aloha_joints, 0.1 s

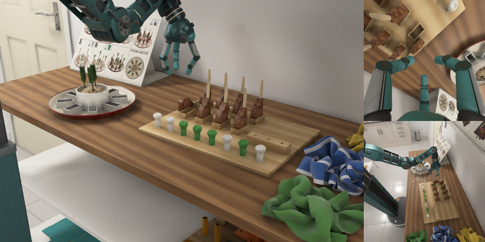R joints -15 41 67 -38 -102 -106, 592 71 1011, -3 4 -100, -34 94 5, 51, tips 0 -33 153, 29 17 152, -29 17 152. Torso joints 793. Base. Camera -402 -833 1415, 68 61 -40, 66 -75 -1
[-0.254, 0.724, 1.172, -0.666, -1.784, -1.858, 0.34, 0.000, -0.033, 0.153, 0.029, 0.017, 0.152, -0.029, 0.017, 0.152, 0.793, 0.000, 0.000, 0.000]

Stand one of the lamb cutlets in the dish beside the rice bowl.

[-0.234, 0.722, 0.990, -0.689, -1.707, -1.607, 0.33, 0.000, -0.032, 0.153, 0.028, 0.017, 0.152, -0.028, 0.017, 0.152, 0.793, 0.000, 0.000, 0.000]
